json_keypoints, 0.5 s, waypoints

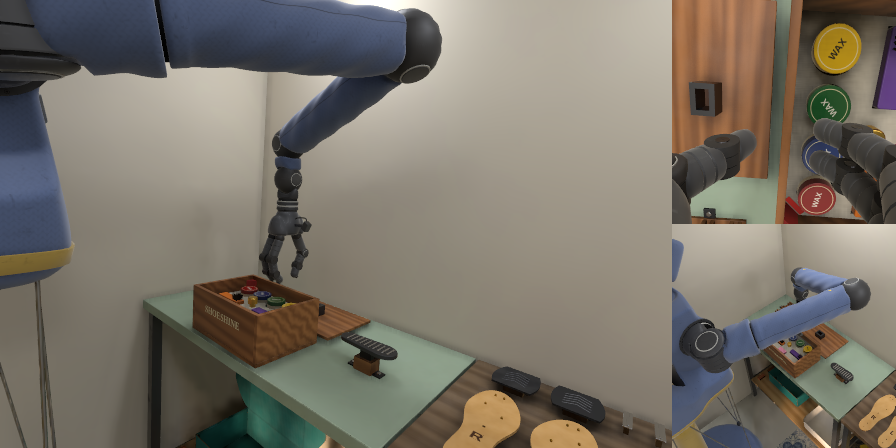R 683 -121 161, 2 -2 -100, -100 9 -2, 47, tips 0 -35 177, 15 34 178, -15 34 178. Base. Camera -38 -796 421, 81 57 -11, 58 -81 7
{"arm": {"points": [681.5, -118.6, 281.2, 716.8, -123.7, 161.8, 650.1, -117.8, 160.6], "thumb": [0.0, -35.4, 176.6], "index": [15.2, 34.2, 178.3], "middle": [-15.2, 34.0, 178.4]}, "base": [0.0, 0.0, 0.000]}

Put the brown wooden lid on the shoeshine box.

{"arm": {"points": [794.2, -142.4, 233.3, 827.9, -146.1, 113.5, 761.3, -139.7, 113.2], "thumb": [0.0, -35.5, 176.6], "index": [15.2, 34.4, 178.2], "middle": [-15.2, 33.6, 178.3]}, "base": [0.0, 0.0, -0.001]}
